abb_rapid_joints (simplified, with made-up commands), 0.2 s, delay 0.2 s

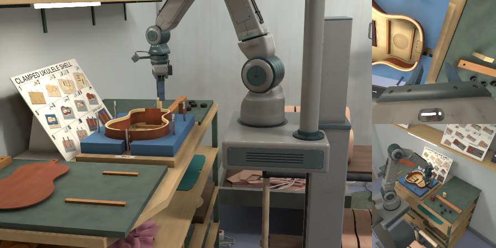R joints 20 15 2 124 0 40 141, 437 -123 1008, 1 0 -100, 36 -93 0, 56. Torso joints 564. Base. Camera 33 1357 1346, 20 -94 -28, -98 -20 -4
MoveAbsJ [19.6,15.3,1.6,123.7,-0.4,40.5,141.1], v10, fine, tool0;
g_MoveTo 56.2;
Set_torso [564.1];
Set_base [0.0,0.0,0.0];

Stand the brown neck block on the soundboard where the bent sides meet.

MoveAbsJ [26.8,16.7,-5.6,125.3,2.8,37.7,142.0], v300, fine, tool0;
